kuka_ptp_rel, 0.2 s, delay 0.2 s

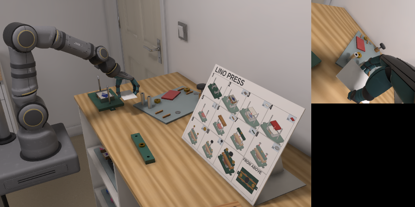R joints 0 -2 19 125 -26 26 39, 448 110 1046, -3 -2 -100, 100 0 -3, 55, tips 13 6 105, 20 73 105, 6 73 106. Torso joints 593. Base. Camera 38 -1215 1652, 34 84 -43, 91 -40 -7

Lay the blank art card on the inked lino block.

PTP_REL {A1 -0.05, A2 0.10, A3 0.09, A4 0.04, A5 -0.41, A6 0.04, A7 0.45}
GRIP(39.9)
